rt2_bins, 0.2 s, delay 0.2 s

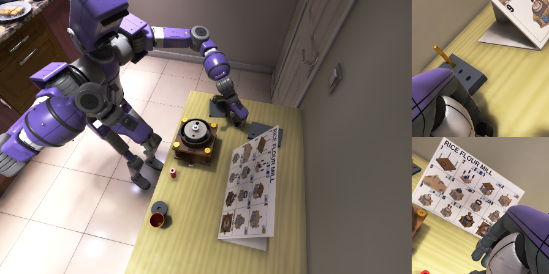R 458 -215 1162, 1 0 -100, 98 18 1, 14, tips 15 33 125, 21 61 125, 4 61 125, -13 61 122. L 618 228 875, 0 0 -100, -99 12 0, 8, tips 15 -30 125, 15 -64 126, 6 -43 74, -10 -40 66. Base. Camera 816 -452 1786, -27 48 -83, 86 50 1

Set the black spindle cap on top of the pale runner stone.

0 128 128 128 128 128 128 219 128 128 128 128 128 128 128 128 128 128 128 128 128 128 128 128 128 128 255 128 121 125 130 135 125 128 129 126 128 128 126 128 128 128
